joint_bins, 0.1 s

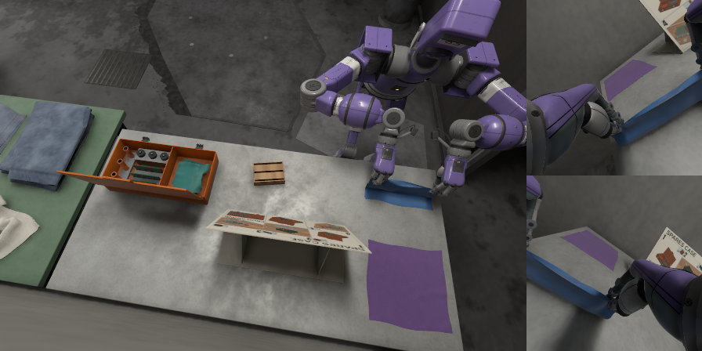R joints 124 44 -78 120 -133 87 -106, 573 -106 70, 21 0 -98, 98 0 21, 0, tips 14 40 124, 24 49 125, 5 49 124, -10 43 56. L joints 127 42 -82 120 48 -86 77, 572 94 69, 21 0 -98, -98 0 -21, 0, tips 16 -40 125, 26 -50 126, 6 -51 125, -10 -43 56. Torso joints 272. Base. Camera 1091 -425 955, -45 -9 -89, -20 98 1

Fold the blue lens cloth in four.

125 130 125 136 119 130 133 1 128 128 128 128 128 128 128 128 128 128 128 128 125 130 126 136 121 126 134 0 128 128 128 128 128 128 128 128 128 128 128 128 128 128 128 128
